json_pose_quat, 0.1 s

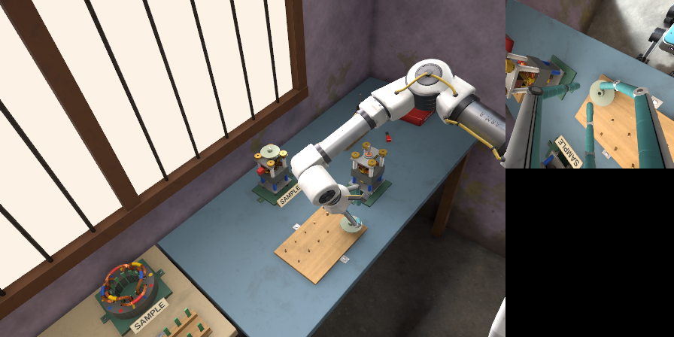R 501 -142 85, -1 -54 -84, 0 84 -54, 46, tips 0 -29 200, 25 15 200, -26 15 200. Base. Camera 95 497 1004, 59 -43 -68, -69 -71 -15
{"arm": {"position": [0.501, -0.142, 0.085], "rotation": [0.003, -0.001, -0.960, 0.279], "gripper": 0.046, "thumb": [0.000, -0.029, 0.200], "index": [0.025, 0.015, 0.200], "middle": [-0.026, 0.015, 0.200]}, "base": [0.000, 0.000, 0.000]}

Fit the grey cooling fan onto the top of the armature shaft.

{"arm": {"position": [0.501, -0.138, 0.072], "rotation": [0.003, -0.001, -0.995, 0.104], "gripper": 0.032, "thumb": [0.000, -0.024, 0.199], "index": [0.020, 0.012, 0.199], "middle": [-0.020, 0.012, 0.199]}}
